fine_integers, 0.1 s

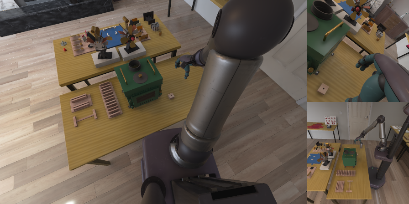R 493 -93 294, 0 2 -100, 95 30 1, 76, tips 15 1 124, 24 92 125, 7 92 125, -10 40 66, -21 39 59. Base. Camera 5 144 881, 46 -7 -88, -14 -99 0
49307,-9323,29359,-18509,-25251,-237,7616,1480,78,12428,2394,9179,12545,664,9208,12541,-1003,4001,6601,-2120,3888,5946,0,0,0

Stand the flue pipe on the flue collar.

48556,-16788,27027,-20674,-23569,-113,7623,1488,58,12432,2367,9192,12542,668,9235,12538,-1010,4024,6535,-2115,3914,5946,8,1,0
